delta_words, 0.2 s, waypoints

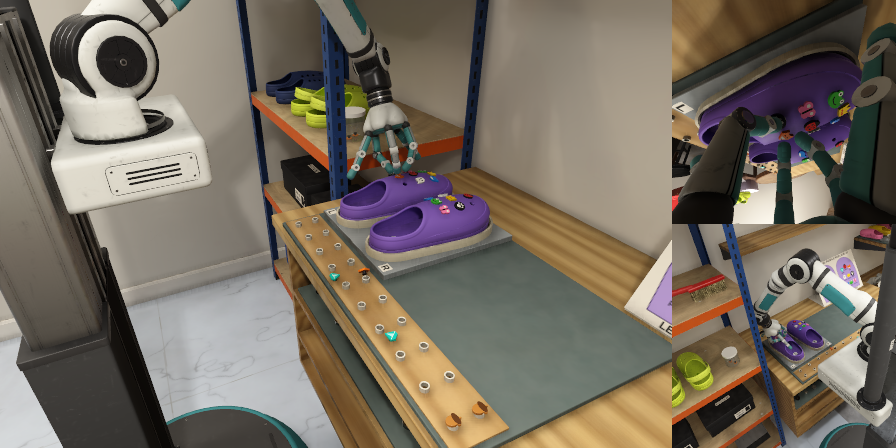R 121 422 1007, 20 90 -39, 56 -43 -71, 25, tips 0 -17 144, 112 -37 129, 13 18 147, -13 18 147, -106 -35 135. Base. Camera 541, -2 49 87, 100 5 0

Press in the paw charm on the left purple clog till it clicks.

R right 1 down 5 near 7 tipnear 1 open 3t500494503i500500500m499499499r501499499l494498494 B500500500
